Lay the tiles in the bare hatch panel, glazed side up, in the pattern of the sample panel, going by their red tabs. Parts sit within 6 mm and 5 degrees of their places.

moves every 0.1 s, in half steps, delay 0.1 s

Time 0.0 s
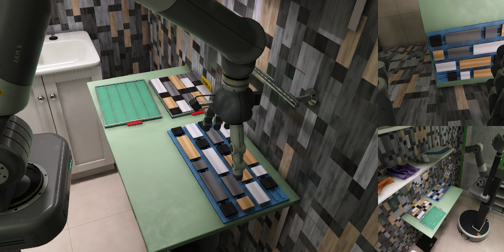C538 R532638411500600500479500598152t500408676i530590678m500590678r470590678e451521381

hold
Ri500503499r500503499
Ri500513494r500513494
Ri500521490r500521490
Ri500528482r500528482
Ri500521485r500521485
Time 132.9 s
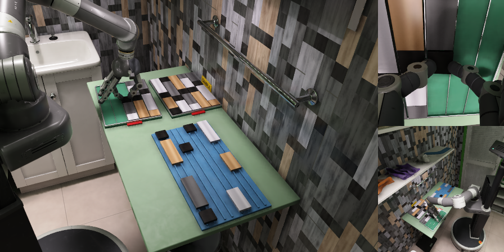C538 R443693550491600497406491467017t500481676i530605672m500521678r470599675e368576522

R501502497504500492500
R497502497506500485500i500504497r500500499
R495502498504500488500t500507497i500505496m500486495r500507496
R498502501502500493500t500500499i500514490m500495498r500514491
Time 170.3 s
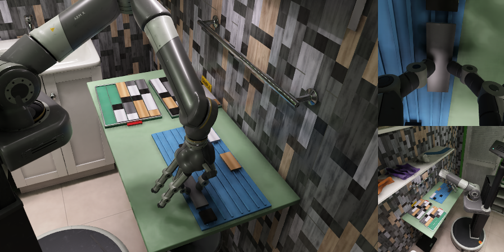C538 R513692424500600499408500460017t500479676i530612667m500519678r470610669e462568490

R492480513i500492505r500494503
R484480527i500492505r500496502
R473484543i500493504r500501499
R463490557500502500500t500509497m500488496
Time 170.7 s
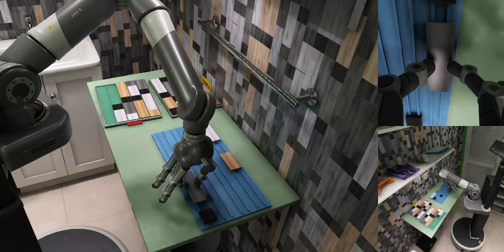C538 R511688427500600500408500460006t500483675i530603673m500512675r470601675e459565492

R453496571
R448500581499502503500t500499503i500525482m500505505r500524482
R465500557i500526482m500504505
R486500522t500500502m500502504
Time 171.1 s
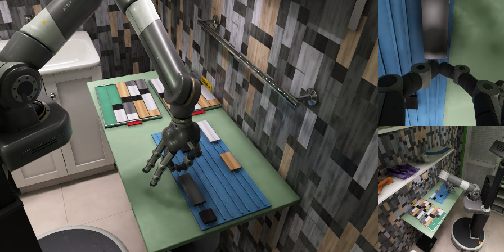C538 R502687443500600499408500461000t500486674i530602673m500507674r470605672e445561502

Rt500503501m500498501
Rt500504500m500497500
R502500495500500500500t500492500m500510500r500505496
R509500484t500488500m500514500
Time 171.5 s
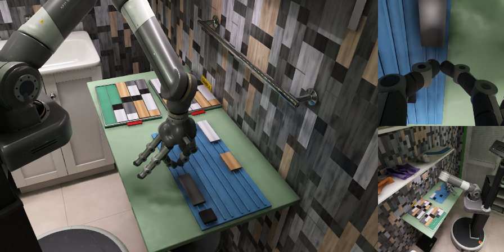C538 R500687445499600499408499461000t500487676i530625657m500509678r470621660e443561503

R520500466t500488500
R529502450502498499500m500508500r500501499
R535502443
R537500441502498499500
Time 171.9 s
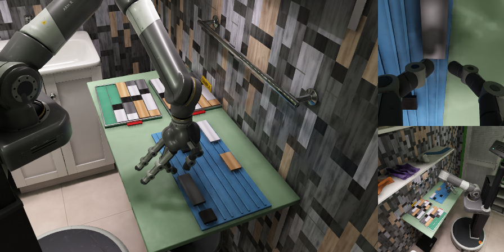C538 R504687439500600499408499461022t500476676i530625657m500522678r470625657e449562499

R530500452
R520500466
R511500482
hold
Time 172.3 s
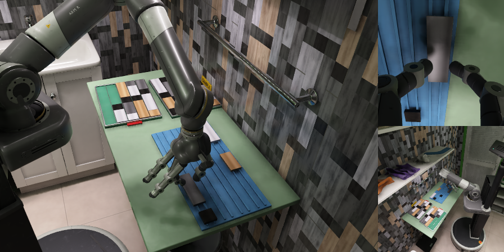C538 R510687428500600500408500460024t500475676i530625657m500523678r470625657e458564491

R499500498
hold
hold
R500512500500498500500
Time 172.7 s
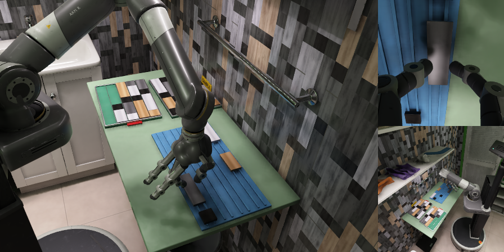C538 R511687427500600500408500460024t500475676i530625657m500523678r470625657e459564491

R500524500497496499500
R500524500
R501516502500500500500t500505500m500495500
R500508500m500494500
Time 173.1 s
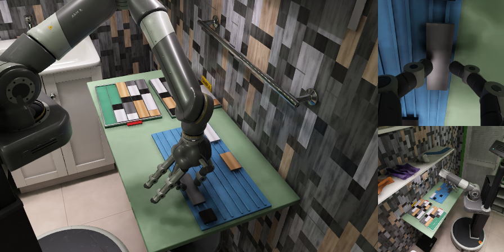C538 R511691427500600499409500458024t500475676i530625657m500523678r470625657e460566491

R500504500t500505500
Rt500505500m500494500
Rt500502499m500496498
Rt500507498i500497502m500489496r500496503
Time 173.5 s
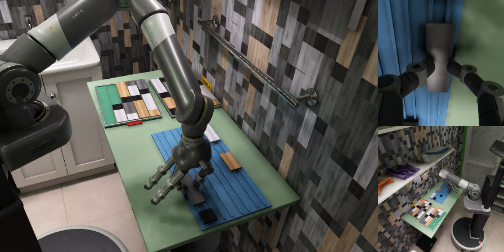C538 R511692427500600499409500459017t500479677i530625657m500519679r470625657e460567491

Rt500511495i500493506m500483492r500493506
Rt500512495i500492506m500481492r500493506
Ri500492506r500492506
Ri500492506r500492506
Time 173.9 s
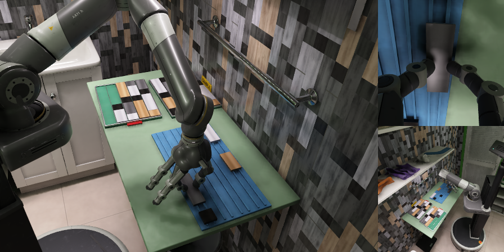C538 R511692427500600499409500459017t500479676i530618662m500519679r470619662e460567491

R500500500i500492505r500492506
R500498500i500492505r500492505
R500490500i500492505r500492505
R498482501i500492505r500492505
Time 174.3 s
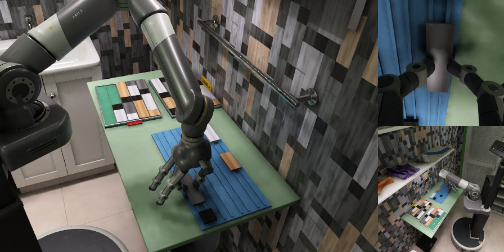C538 R511692427500600499409500459017t500479676i530609669m500519679r470609669e460567491

R491480511i500492505r500492505
R484482527i500492504r500493504
R472484548i500492504
R460490562499502503500
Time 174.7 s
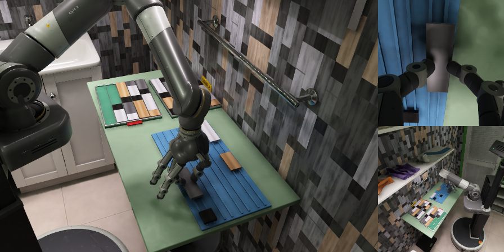C538 R508688431500600499409500459017t500479676i530599674m500519679r470600674e456564493

R452494576
R446498584i500498501r500498501
R443500587501502502500
R442500590
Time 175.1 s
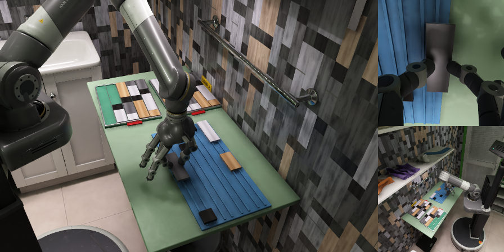C538 R497687449499600499409499460017t500479676i530595676m500519679r470598675e442560503

R444500589499500503500
R444500589499500503500e412502539
R444500589501502504500e412504534
R444500589501502504500e414502526
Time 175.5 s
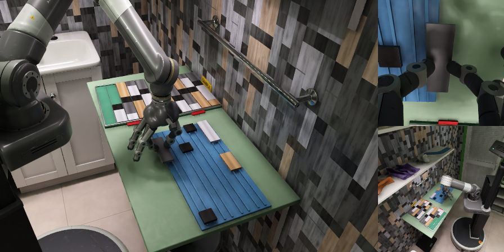C538 R484687469498600498408498461017t500479676i530595676m500519679r470597676e422559513

R445500587
R443500587501502502500
R443498587
R444498589499500503500
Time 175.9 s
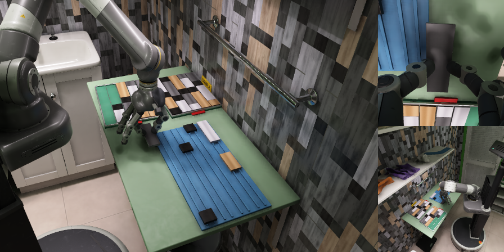C538 R472687488497600498407496462017t500479676i530595676m500519679r470597676e402560518

R444500589499500503500
R444502589501502504500
R444500589
R445500587501502502500
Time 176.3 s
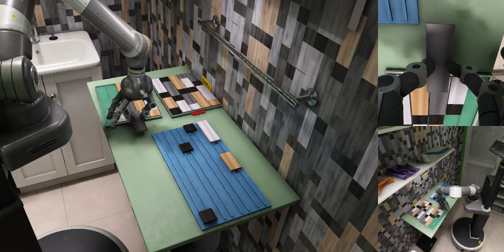C538 R459687508495600498407495463017t500479676i530595676m500519679r470597676e383562519

R443500587
R444500589501500502500
R446498588
R445498587501502502500
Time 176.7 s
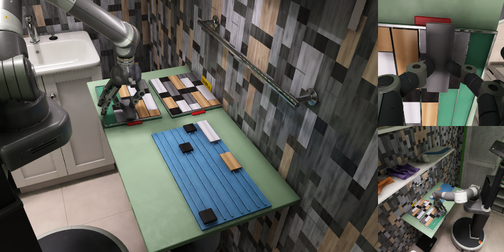C538 R447687528494600497407494464017t500479676i530595676m500519679r470597676e369565518

R443502587
R445504587501502504500
R453504578
R461506564501500502500
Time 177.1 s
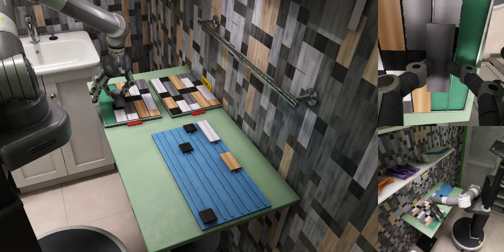C538 R434687548493600497406492466017t500479676i530595676m500519679r470597676e360570517

R471506544
R482504527
R492502513
hold
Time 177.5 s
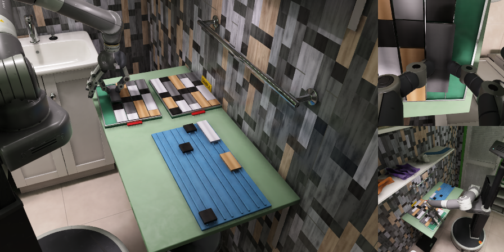C538 R429689556492600497406492466017t500479676i530595676m500519679r470597676e357574517

hold
R502498499
hold
hold
R499508498501502502500
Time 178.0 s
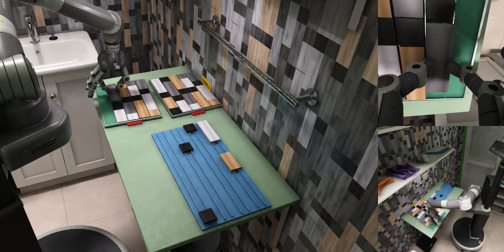C538 R429689557492600497406492466017t500479676i530595676m500519679r470597676e357574517

R499518498
R501520497
R501514496
R503506497
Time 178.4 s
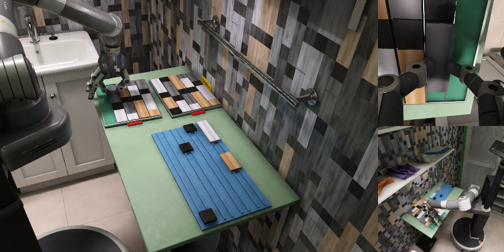C538 R429692556491600498406491466017t500479676i530595676m500519679r470597676e358575518

R506502498
R501502497502500493500
R497504497506500485500
R495502498504500488500t500508497i500508496m500486494r500507496
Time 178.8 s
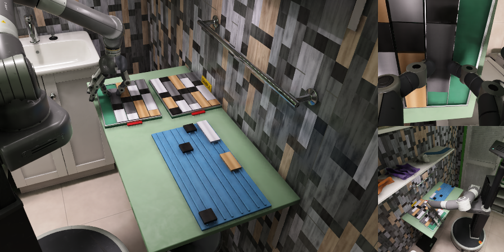C538 R429693556493600498406493466017t500479676i530595676m500519679r470597676e356576518

Rt500501499i500519490m500496498r500519488
R500502500499500498500t500497500i500523486m500503499r500520488
R500500500t500496500i500520486m500504500r500516489
Rt500495500i500512490m500505500r500513490
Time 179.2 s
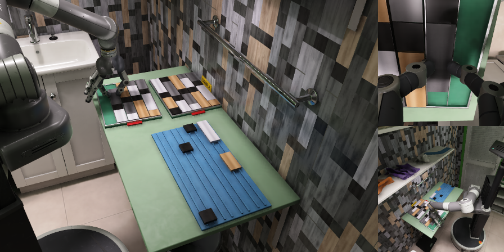C538 R429693556499600500406499466017t500479676i530612668m500519678r470612667e352577516

Ri500510491m500503500
hold
Ri500505496
R502492499t500497501i500505496
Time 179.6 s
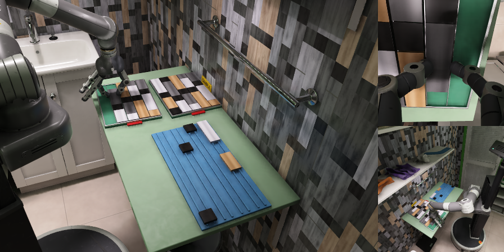C538 R429693556499600500406499466024t500476675i530620661m500523678r470624658e351577516

R504484499t500497501i500505496
R512478492t500498501i500502498
R522474484t500501500
R540478474t500501500
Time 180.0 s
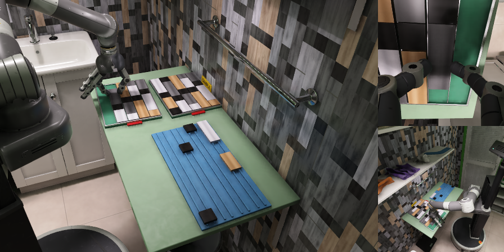C538 R430690555500600500406500466026t500474676i530624658m500523678r470624657e352575516

R557486463
R572492456500498500500e548490517
R578498450e555494519
R579500447500498500500e562494519
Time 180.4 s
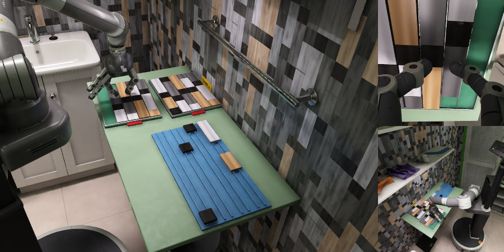C538 R442687547499600500406499465025t500474676i530624657m500523678r470624657e360572518

R579500447
R582500449500498500500
R582500449
R582498449499498498500
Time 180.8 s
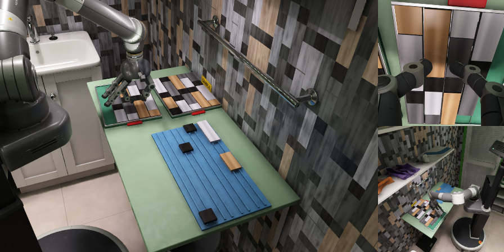C538 R459687536499600500407499464025t500474676i530624657m500523678r470624657e375570522

R580500449
R580500449
R580500449500498500500
R579500447
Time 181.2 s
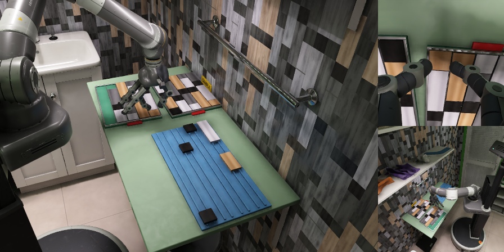C538 R478687524499600500407499463025t500474676i530624657m500523678r470624657e392570524

R579500447499498498500
R580498449
R580498449
R571500454500498500500
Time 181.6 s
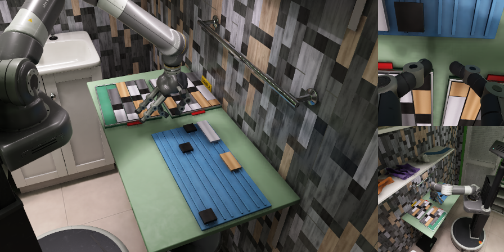C538 R495687513499600500408499461025t500474676i530624657m500523678r470624657e410571523

R559500463
R540500474
R524500483
R512500492
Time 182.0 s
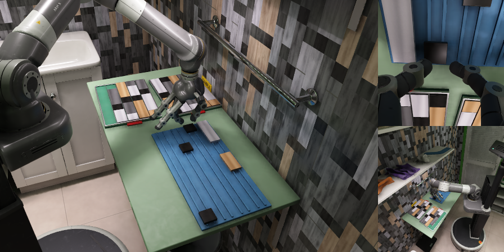C538 R508687504499600500408499460025t500474676i530624657m500523678r470624657e423572520

hold
hold
hold
R500512500501500497500
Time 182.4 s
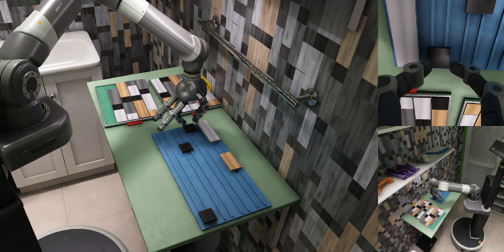C538 R510687503499600500408499460025t500474676i530624657m500523678r470624657e424572519

R501526502
R499526503
R500516500t500505500m500496500
R499510498
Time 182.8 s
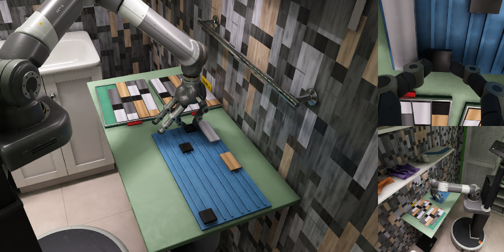C538 R510691504500600500408500460025t500474676i530624657m500523678r470624657e425575520

Rt500505500m500496500
Rt500505500m500495500
Rt500505500
Rt500502499m500498499
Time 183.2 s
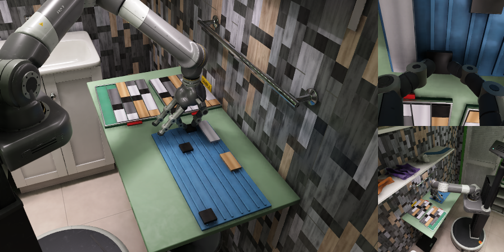C538 R510692504500600500408500460017t500479676i530624657m500519678r470624657e425575520

Rt500506497i500496503m500491496r500498502
Rt500510496i500493506m500485494r500494505
Rt500512495i500493506m500482493r500491508
Ri500492506r500491507
R500500500i500492506r500492506
